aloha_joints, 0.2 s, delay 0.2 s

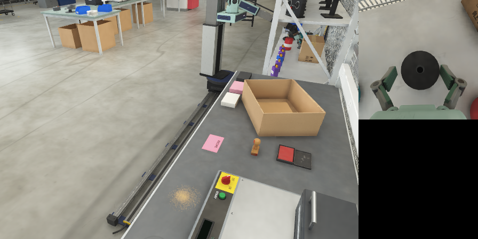R joints -34 68 185 179 -36 -41 -120, 825 413 688, 63 -5 -78, -8 -100 0, 96. Torso joints 689. Base. Camera 1312 -2889 1558, -48 68 -55, 82 57 -1
[-0.591, 1.180, 0.185, 0.179, -0.631, -0.720, -2.086, 1.00, 0.689, 0.000, 0.000, 0.000]

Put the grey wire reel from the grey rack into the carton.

[-0.588, 1.177, 0.187, 0.181, -0.633, -0.716, -2.086, 1.00, 0.689, 0.000, 0.000, 0.000]
